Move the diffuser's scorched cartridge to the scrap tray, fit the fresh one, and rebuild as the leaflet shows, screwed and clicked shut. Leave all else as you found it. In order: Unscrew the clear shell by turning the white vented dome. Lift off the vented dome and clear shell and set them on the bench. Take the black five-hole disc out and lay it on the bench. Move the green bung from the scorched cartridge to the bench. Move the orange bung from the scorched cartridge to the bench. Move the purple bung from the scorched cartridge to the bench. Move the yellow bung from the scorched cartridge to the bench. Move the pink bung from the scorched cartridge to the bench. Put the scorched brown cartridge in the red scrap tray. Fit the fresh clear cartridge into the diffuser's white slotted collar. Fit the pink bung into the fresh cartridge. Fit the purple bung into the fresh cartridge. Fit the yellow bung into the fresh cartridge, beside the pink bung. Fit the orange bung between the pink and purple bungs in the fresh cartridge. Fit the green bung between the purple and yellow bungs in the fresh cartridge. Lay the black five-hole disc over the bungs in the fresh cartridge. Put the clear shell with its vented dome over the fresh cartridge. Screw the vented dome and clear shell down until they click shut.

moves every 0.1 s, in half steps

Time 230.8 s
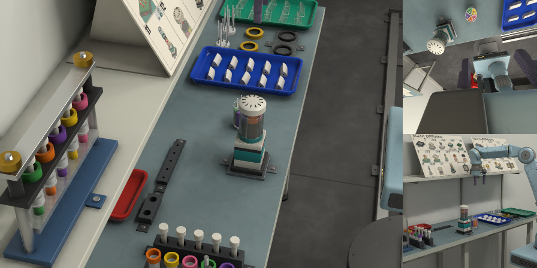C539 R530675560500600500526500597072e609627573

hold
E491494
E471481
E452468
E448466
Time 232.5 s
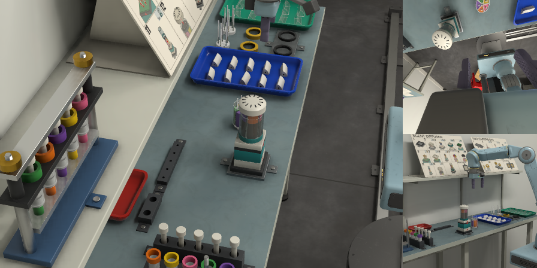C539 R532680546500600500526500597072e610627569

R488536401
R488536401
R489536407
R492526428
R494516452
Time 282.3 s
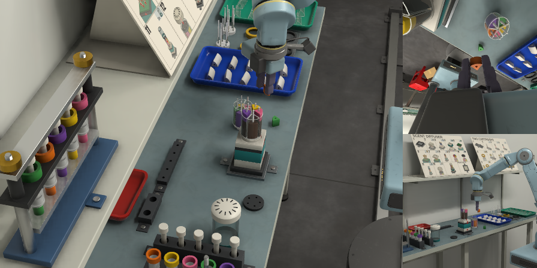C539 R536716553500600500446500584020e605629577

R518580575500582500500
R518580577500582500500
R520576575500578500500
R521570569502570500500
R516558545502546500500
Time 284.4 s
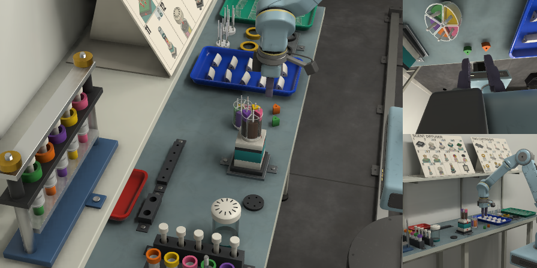C539 R539727567499600500513500599024e604630579

R470426424500470500500
R470424420500470500500
R468426420500470500500
R468430422500470500500
R467436416500470500500
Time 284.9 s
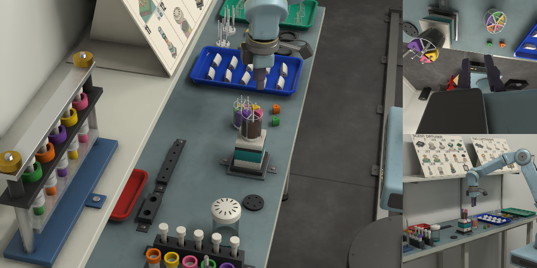C539 R530707546499600501485499599024e603630573

R465448408500468498500
R462478405500468498500
R463506409500472500500
R473530434498480500500
R485538465498490500500
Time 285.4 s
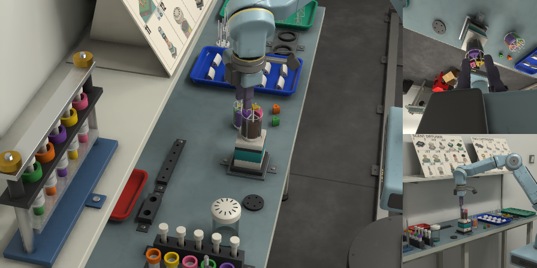C539 R522706525500600500462500592024e591637565

R495526488
R500510496
hold
hold
hold
R500508502
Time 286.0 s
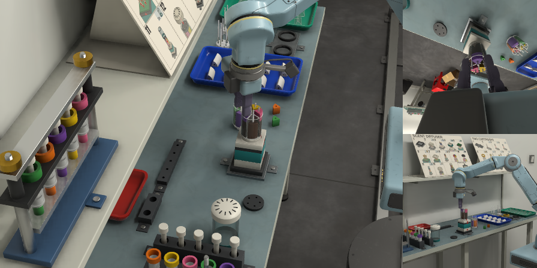C539 R522708524500600500461500592024e590638564

R500516502
R500518504
R500512504
R500506504
hold
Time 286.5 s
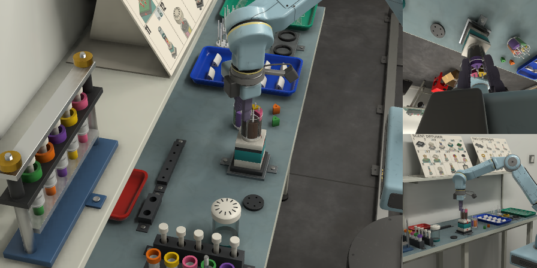C539 R522711524500600500461500592024e589638564

hold
R500500500500500500494
hold
hold
R500500500500500500495
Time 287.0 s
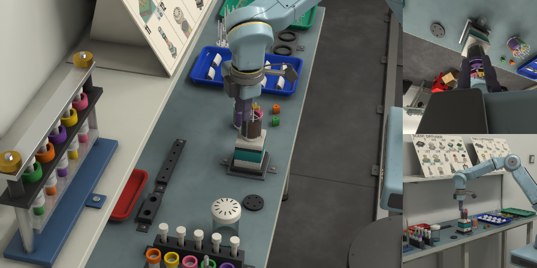C539 R522711525500600500462500592020e589638564

hold
hold
R500482500500500500507
R500464500
R502450500
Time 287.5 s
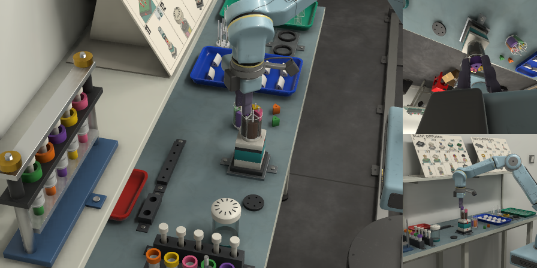C539 R522706525500600500462500592020e590638564

R500450494502502500500
R493470466500512500500
R487500437500524500500e471522468
R482542423500530500500
R482570425500534500500
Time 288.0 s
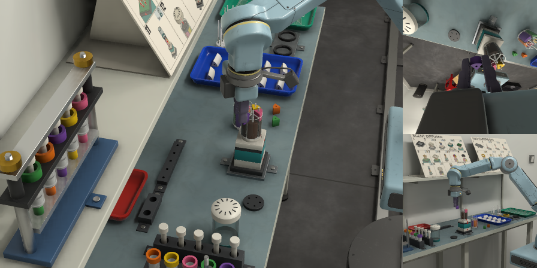C539 R519706512500600500479500598020e586641558

R477586436500536500500
R466594447500538500500
R449594466498536500500
R438588483498536502500
R432582499500534502500
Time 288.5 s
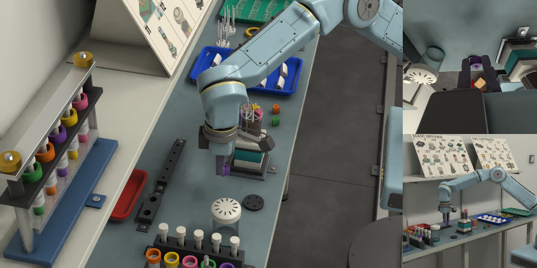C539 R507730501500600500513500599020e573657547

R432574505500530502500
R452560506500520500500
R478544504500510500500
R494534502
R498530502
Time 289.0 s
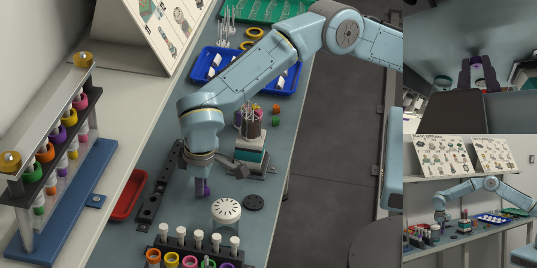C539 R498744502500600501526499597020e564669543

R498518500
R500506500
hold
hold
R500502500500500500510
R500502500500500500504
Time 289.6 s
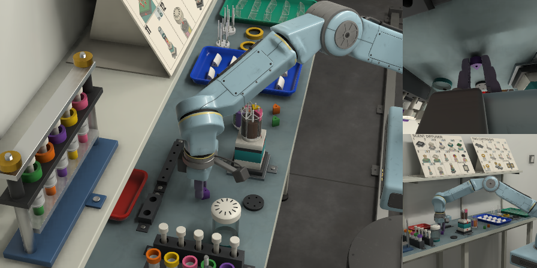C539 R498745502500600501526499597022e564670543

R500492500
R498472498
R507452491500514500500
R531436482500538500500
R555426484500562500500
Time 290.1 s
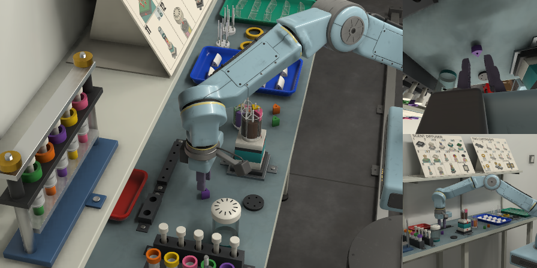C539 R501737500500600501538499593024e568665542

R570422493498578500500
R567420513500584500500e567420515
R557418536500582500500
R546416555500580500500
R543416561500578498500
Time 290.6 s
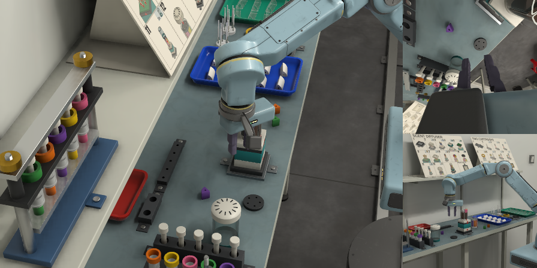C539 R516717504499600500587501549024e585645546

R542424569500580498500
R539440583500584500500
R532466596500586500500
R520494603500584500500
R511518587500568500500
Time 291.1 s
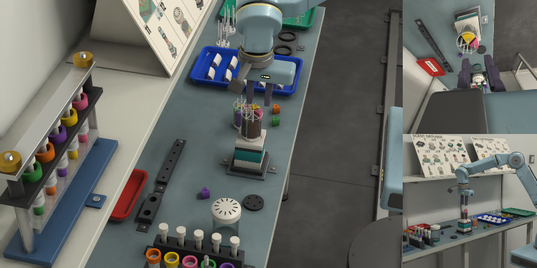C539 R526703529499600500594501467024e601632554

R507532558500542500500
R504530526500520498500
R501516508
hold
R500500500
hold
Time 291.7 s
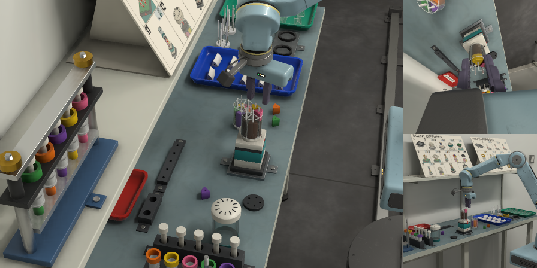C539 R527708537500600500586500448024e601632556

hold
R500508498500504500500
R502516494500506500500
R502518494500504500500
R502512494
